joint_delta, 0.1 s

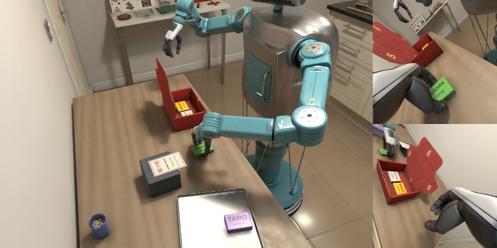R joints 47 60 -9 129 76 -96 21, 430 -291 201, 0 0 -100, 90 43 0, 27, tips 15 26 125, 21 68 126, 4 68 125. L joints 77 54 -81 94 108 -59 -56, 486 208 20, 1 -1 -100, -9 100 -1, 46, tips 16 -16 124, 21 -77 125, 4 -77 125. Torso joints 282. Base. Camera 763 948 769, -22 -75 -62, -94 33 -6

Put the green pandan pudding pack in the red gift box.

R499500501500500500500501t500500500i500500500m500500500 L510504505508502489510485t500491499i499508499m500505499 B500500500
